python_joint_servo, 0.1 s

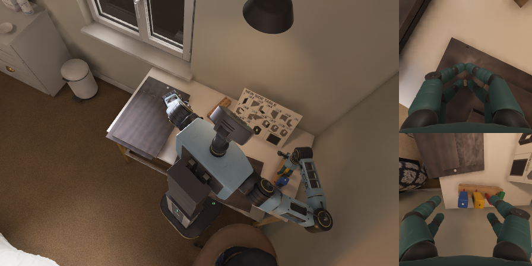R joints 59 71 -70 123 -104 87 -147, 391 -270 1104, 0 0 -100, 96 30 0, 85, tips 19 -50 131, 19 50 131, -19 50 131, -19 -51 131. L joints 30 45 -112 105 3 -76 -118, 209 243 815, 26 31 -91, 76 -64 0, 0, tips 19 6 130, 19 -7 130, -19 -10 132, -19 10 132. Torso joints 914. Base. Camera -310 -150 2448, 33 23 -91, 71 -70 8
right.servo_j([1.022, 1.234, -1.227, 2.139, -1.815, 1.512, -2.561])
right.gripper.move(0.085)
right.move_thumb(0.019, -0.050, 0.131)
right.move_index(0.019, 0.050, 0.131)
right.move_middle(-0.019, 0.050, 0.131)
right.move_ring(-0.019, -0.051, 0.131)
left.servo_j([0.515, 0.778, -1.947, 1.829, 0.049, -1.333, -2.065])
left.gripper.move(0.000)
left.move_thumb(0.019, 0.006, 0.130)
left.move_index(0.019, -0.007, 0.130)
left.move_middle(-0.019, -0.010, 0.132)
left.move_ring(-0.019, 0.010, 0.132)
torso.move(0.914)
base.move(0.000, 0.000, 0.000)

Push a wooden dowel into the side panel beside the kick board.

right.servo_j([1.021, 1.235, -1.227, 2.140, -1.815, 1.511, -2.560])
right.gripper.move(0.084)
left.servo_j([0.515, 0.778, -1.947, 1.821, 0.049, -1.322, -2.066])
left.move_thumb(0.019, 0.004, 0.130)
left.move_index(0.019, -0.004, 0.129)
left.move_middle(-0.019, -0.003, 0.129)
left.move_ring(-0.019, 0.002, 0.129)
